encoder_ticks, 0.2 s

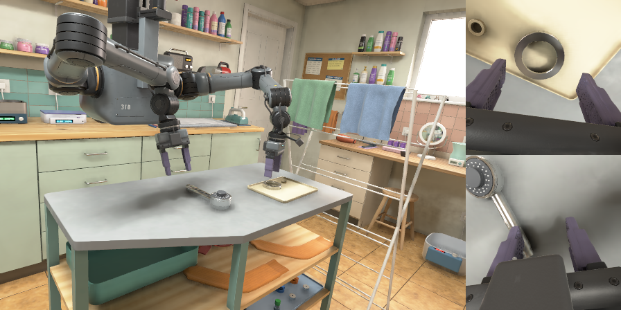R joints 106 20 -100 133 -79 -10 -136, 362 -44 106, 29 9 -95, -34 -92 -19, 56. L joints 113 53 -122 104 -73 10 -26, 477 336 71, 0 0 -100, 26 -97 0, 90. Torso joints 605. Base. Camera 1055 -629 380, -62 75 -23, 76 65 10
3250,2276,913,3560,1152,1936,503,56,3333,2654,657,3232,1213,2162,1747,90,605,0,0,2048

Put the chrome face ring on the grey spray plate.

3331,2098,834,3488,1217,1973,493,56,3325,2661,650,3224,1219,2154,1750,90,604,0,0,2048
